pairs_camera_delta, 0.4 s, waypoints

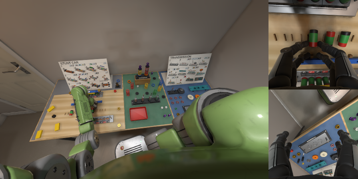R 517 193 607, 0 55 84, -90 -37 24, 126, tips 18 -74 147, 18 74 147, -18 74 147, -18 -74 147. L -373 156 800, -5 55 83, -99 7 -10, 20, tips 18 17 147, 18 -19 147, -18 -15 146, -18 17 146. Base. Camera 791, 0 -55 -84

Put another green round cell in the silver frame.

R: position x=+0 y=+0 z=+0 | L: position x=+1 y=+2 z=-18 grip=-15 thumb thumb_x=+0 thumb_y=-2 thumb_z=-1 index index_x=+0 index_y=+3 index_z=-1 middle middle_x=+0 middle_y=+0 middle_z=+0 ring ring_x=+0 ring_y=+0 ring_z=+0 | base forward=+0 left=+0 turn_left=+0.0
